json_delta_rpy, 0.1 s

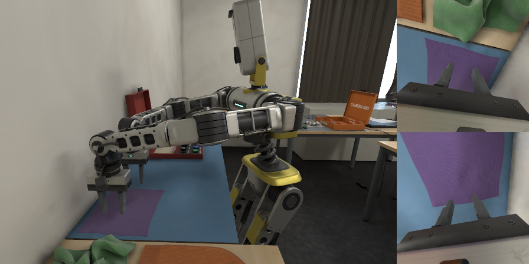R 540 25 61, 0 0 -100, 95 -30 0, 44. L 600 194 62, 0 0 -100, 95 -31 0, 44. Base. Camera 503 804 466, -25 -93 -28, -96 26 0

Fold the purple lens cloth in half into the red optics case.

{}
